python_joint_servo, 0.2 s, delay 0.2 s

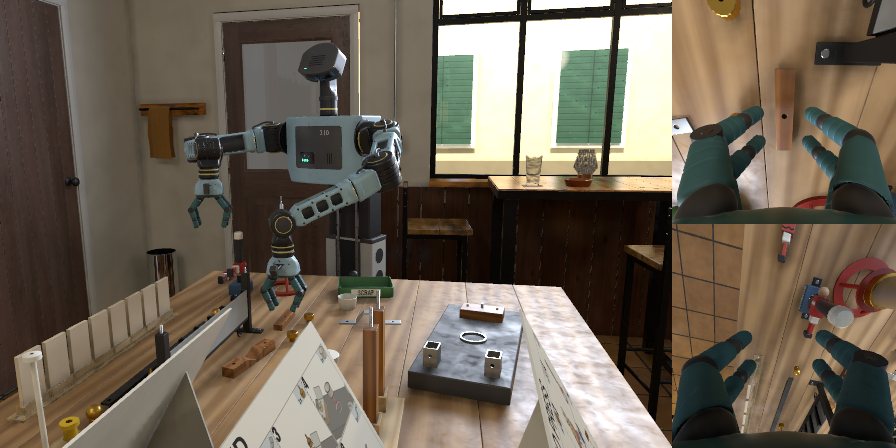R joints 81 39 -83 99 -97 92 112, 480 -139 234, 0 0 -100, -61 79 0, 66, tips 19 -41 131, 19 41 131, -19 41 131, -19 -41 131. L joints 71 32 -99 71 -100 67 -24, 531 192 51, 0 0 -100, 40 -92 0, 42, tips 18 29 131, 19 -29 131, -19 -29 131, -19 29 131. Torso joints 790. Base. Camera 1535 1078 514, -80 -57 -18, -58 82 -1
right.servo_j([1.416, 0.682, -1.449, 1.737, -1.691, 1.612, 1.961])
right.gripper.move(0.066)
right.move_thumb(0.019, -0.041, 0.131)
right.move_index(0.019, 0.041, 0.131)
right.move_middle(-0.019, 0.041, 0.131)
right.move_ring(-0.019, -0.041, 0.131)
left.servo_j([1.241, 0.564, -1.720, 1.247, -1.752, 1.173, -0.418])
left.gripper.move(0.042)
left.move_thumb(0.018, 0.029, 0.131)
left.move_index(0.019, -0.029, 0.131)
left.move_middle(-0.019, -0.029, 0.131)
left.move_ring(-0.019, 0.029, 0.131)
torso.move(0.790)
base.move(0.000, 0.000, 0.000)

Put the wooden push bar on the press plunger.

left.servo_j([1.201, 0.527, -1.727, 1.178, -1.759, 1.133, -0.441])
left.gripper.move(0.041)
left.move_thumb(0.018, 0.027, 0.131)
left.move_index(0.019, -0.026, 0.131)
left.move_middle(-0.019, -0.027, 0.131)
left.move_ring(-0.019, 0.027, 0.131)
base.move(0.000, 0.000, -0.001)
